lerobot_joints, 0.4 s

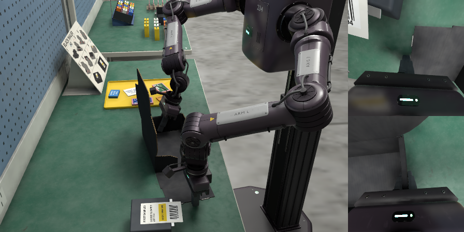R joints 73 32 -111 103 -52 -42 -28, 459 -94 26, 40 1 -92, 2 -100 0, 10. L joints 56 60 -83 92 -67 -17 -61, 432 325 12, 0 0 -100, 2 -100 0, 0. Torso joints 794. Base. Camera 674 1089 806, -19 -83 -52, -97 23 -1
{"right_j1.pos": 73.2, "right_j2.pos": 32.1, "right_j3.pos": -110.6, "right_j4.pos": 103.1, "right_j5.pos": -51.9, "right_j6.pos": -42.0, "right_j7.pos": -28.4, "right_grip.pos": 9, "left_j1.pos": 56.3, "left_j2.pos": 60.1, "left_j3.pos": -82.9, "left_j4.pos": 91.8, "left_j5.pos": -67.5, "left_j6.pos": -17.0, "left_j7.pos": -61.3, "left_grip.pos": 0, "t1.pos": 794.0, "forward.pos": 0.0, "left.pos": 0.0, "turn_left.pos": 0.0}

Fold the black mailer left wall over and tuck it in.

{"right_j1.pos": 72.9, "right_j2.pos": 32.2, "right_j3.pos": -111.6, "right_j4.pos": 103.2, "right_j5.pos": -49.9, "right_j6.pos": -43.5, "right_j7.pos": -29.3, "right_grip.pos": 8, "left_j1.pos": 56.4, "left_j2.pos": 59.3, "left_j3.pos": -82.8, "left_j4.pos": 92.2, "left_j5.pos": -67.9, "left_j6.pos": -17.5, "left_j7.pos": -60.3, "left_grip.pos": 0, "t1.pos": 793.5, "forward.pos": -0.2, "left.pos": -0.1, "turn_left.pos": 0.0}
